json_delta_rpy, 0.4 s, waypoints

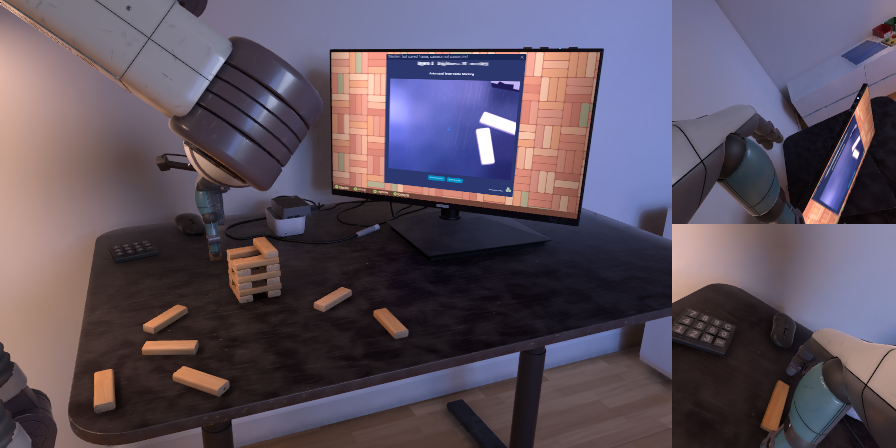R 448 121 38, -1 -1 -100, 27 96 -2, 66, tips 21 -1 154, 21 117 155, 9 54 92. L 814 33 600, 0 0 -100, -100 0 0, 119, tips 21 14 152, 30 -130 154, 6 -130 154. Camera 142 -918 424, 47 82 -32, 86 -50 -1

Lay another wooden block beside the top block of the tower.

{"right": {"position": {"x": -0.4, "y": -0.2, "z": -2.4}, "rotation": {"roll": 0.2, "pitch": -0.3, "yaw": 0.0}, "thumb": {"thumb_x": 0.0, "thumb_y": 0.1, "thumb_z": 0.0}, "index": {"index_x": 0.0, "index_y": -0.7, "index_z": 0.0}, "middle": {"middle_x": 0.0, "middle_y": 0.0, "middle_z": -0.3}}, "left": {"position": {"x": -0.2, "y": -0.5, "z": -0.7}, "thumb": {"thumb_x": -0.1, "thumb_y": 0.0, "thumb_z": 0.0}, "index": {"index_x": 0.0, "index_y": 0.1, "index_z": 0.0}, "middle": {"middle_x": 0.0, "middle_y": 0.1, "middle_z": 0.0}}}
